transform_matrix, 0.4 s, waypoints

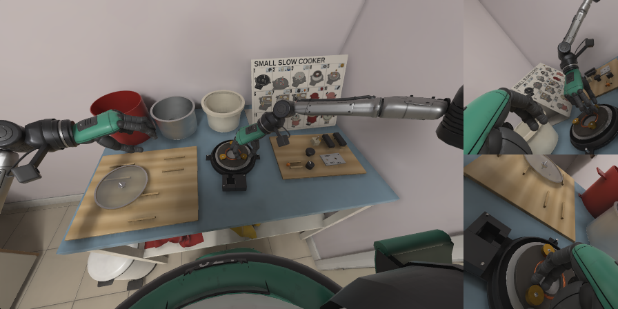R 451 -122 51, -1 -1 -100, 18 98 -1, 29, tips 15 25 124, 24 69 125, 6 69 125, -10 40 66, -22 39 60. L 426 174 198, 20 -54 -81, -27 77 -58, 46, tips 15 -16 125, 24 -77 125, 6 -77 125, -10 -40 66, -21 -39 60. Base. Head -9 48. Camera 103 -13 512, 61 -10 -79, -16 -99 1
right matrix: -0.984 0.180 -0.005 0.451 0.180 0.984 -0.007 -0.122 0.004 -0.008 -1.000 0.051; gripper: 0.029; thumb: 0.015 0.025 0.124; index: 0.024 0.069 0.125; middle: 0.006 0.069 0.125; ring: -0.010 0.040 0.066; little: -0.022 0.039 0.060
left matrix: -0.943 -0.266 0.200 0.426 -0.333 0.770 -0.545 0.174 -0.009 -0.580 -0.814 0.198; gripper: 0.046; thumb: 0.015 -0.016 0.125; index: 0.024 -0.077 0.125; middle: 0.006 -0.077 0.125; ring: -0.010 -0.040 0.066; little: -0.021 -0.039 0.060
base: 0.000 0.000 0.000
head: -0.158 0.846

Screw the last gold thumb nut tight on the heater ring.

right matrix: -0.942 -0.335 0.001 0.452 -0.335 0.942 -0.001 -0.121 0.000 -0.001 -1.000 0.051; thumb: 0.014 0.025 0.124; middle: 0.006 0.069 0.124; ring: -0.010 0.041 0.065; little: -0.021 0.039 0.060
left matrix: -0.943 -0.266 0.200 0.426 -0.333 0.769 -0.545 0.175 -0.008 -0.581 -0.814 0.197; middle: 0.006 -0.076 0.125
